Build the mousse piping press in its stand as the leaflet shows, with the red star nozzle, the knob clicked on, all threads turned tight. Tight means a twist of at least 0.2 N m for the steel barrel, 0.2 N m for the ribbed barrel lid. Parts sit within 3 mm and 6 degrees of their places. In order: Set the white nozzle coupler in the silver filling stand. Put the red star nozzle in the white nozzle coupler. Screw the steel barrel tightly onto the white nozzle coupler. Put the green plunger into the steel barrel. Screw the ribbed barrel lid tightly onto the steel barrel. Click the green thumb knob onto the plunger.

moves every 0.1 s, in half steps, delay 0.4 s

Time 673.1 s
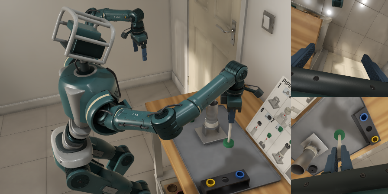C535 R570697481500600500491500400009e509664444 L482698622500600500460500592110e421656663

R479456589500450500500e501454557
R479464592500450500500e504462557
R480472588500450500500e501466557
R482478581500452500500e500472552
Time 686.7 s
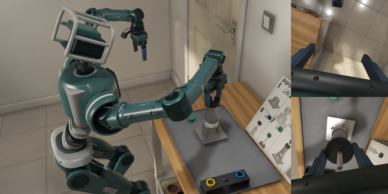C535 R560709522500600500585500552058e519662460 L482698622500600500460500592110e421656663

R503504500500614497500e493484504
R503504500500612497500
R503504500500614497500
R503504500499614498500
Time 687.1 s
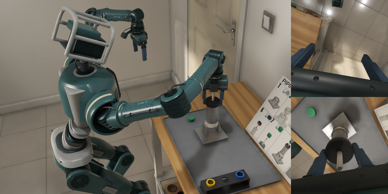C535 R560709522499600500597501474058e518659461 L482698622500600500460500592110e421656663

R503504500499614498500e500496503
R503504500499614498500
R503504500499614498500e501500502
R503504500499614498500
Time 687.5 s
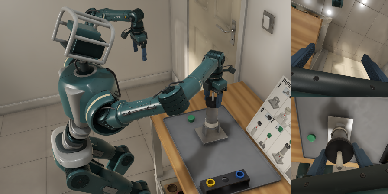C535 R560709522500600501547501412058e516656461 L482698622500600500460500592110e421656663

R503504500499614498500
R503504500499612498500e502504499
R503504500500612497500
R503504500502614499500
